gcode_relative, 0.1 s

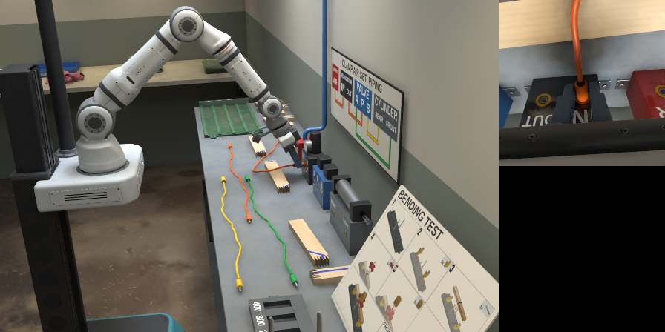R 697 43 53, 40 1 -91, -3 100 0, 18. Base. Camera 380 -1756 755, 8 93 -36, 99 -10 -4

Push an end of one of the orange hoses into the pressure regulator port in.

G91 G1 X0.0 Y0.0 Z0.0 A0.0 B0.0 C0.0 S25.2
